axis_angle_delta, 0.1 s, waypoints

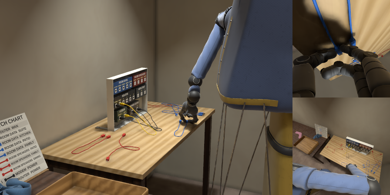R 315 -824 843, 17 -61 -77, 85 -31 43, 0, tips 0 -23 168, 15 5 173, -15 -25 119. Base. Camera 290 1586 1573, 12 -96 -23, -99 -13 0

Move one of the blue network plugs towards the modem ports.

position: 0.0 -0.1 -0.2; rotation: -0.32 -0.94 -0.13 0.1; thumb: 0.0 -0.2 -0.3; index: 0.0 -1.0 -0.5; middle: 0.0 0.0 0.0
base: 0.0 0.0 0.1
